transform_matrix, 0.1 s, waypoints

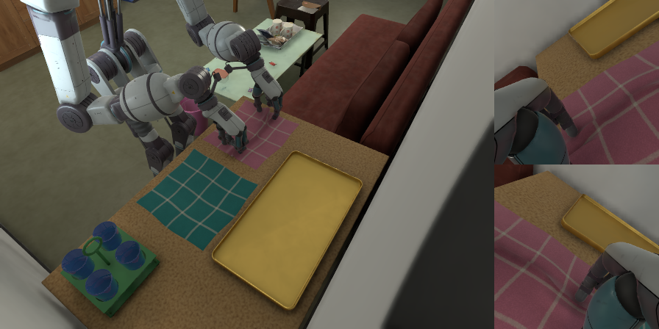R 497 -145 22, -4 0 -100, 99 -15 -4, 27, tips 21 26 153, 22 92 155, 9 54 93. L 530 64 22, -3 0 -100, -99 15 3, 28, tips 21 -25 153, 22 -92 155, 8 -54 93. Base. Camera 898 -771 811, -31 56 -77, 89 46 -2
right matrix: 0.150 0.988 -0.035 0.497 0.989 -0.150 0.003 -0.145 -0.003 -0.035 -0.999 0.022; gripper: 0.027; thumb: 0.021 0.026 0.153; index: 0.022 0.092 0.155; middle: 0.009 0.054 0.093
left matrix: -0.146 -0.989 -0.033 0.530 -0.989 0.146 0.003 0.064 0.002 0.033 -0.999 0.022; gripper: 0.028; thumb: 0.021 -0.025 0.153; index: 0.022 -0.092 0.155; middle: 0.008 -0.054 0.093
base: 0.000 0.000 0.000

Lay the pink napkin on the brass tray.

right matrix: 0.150 0.988 -0.046 0.487 0.989 -0.150 0.002 -0.143 -0.005 -0.046 -0.999 0.021; gripper: 0.025; index: 0.022 0.086 0.154; middle: 0.008 0.053 0.093
left matrix: -0.155 -0.987 -0.032 0.520 -0.988 0.155 0.000 0.065 0.005 0.032 -0.999 0.020; gripper: 0.025; thumb: 0.022 -0.025 0.153; index: 0.022 -0.087 0.154; middle: 0.009 -0.054 0.093
